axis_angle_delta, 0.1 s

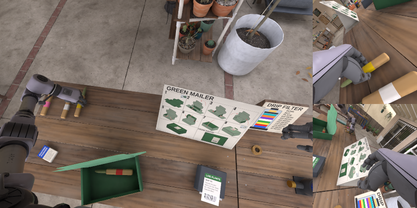R 407 -399 322, 2 14 -99, 35 93 14, 43, tips 15 18 124, 23 76 125, 5 76 125, -11 40 66, -27 38 59. L 369 546 15, 0 0 -100, -19 98 0, 22, tips 15 -29 124, 22 -66 126, 5 -66 125, -11 -40 60, -27 -38 55. Base. Camera 213 17 811, 34 11 -93, 31 -95 0

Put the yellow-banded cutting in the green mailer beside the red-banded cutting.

right position: 0.0 0.0 0.0; gripper: 4.3; thumb: 0.0 0.0 0.0; index: 0.0 -0.1 0.0; ring: 0.0 0.0 0.0; little: 0.0 0.0 0.0
left position: 0.0 0.1 0.7; gripper: 0.7; thumb: 0.1 -1.2 -0.3; index: -0.1 0.7 -0.2; middle: 0.0 0.6 -0.2; ring: 0.0 -0.1 -0.2; little: 0.0 0.0 -0.1
base: 0.0 0.0 0.0
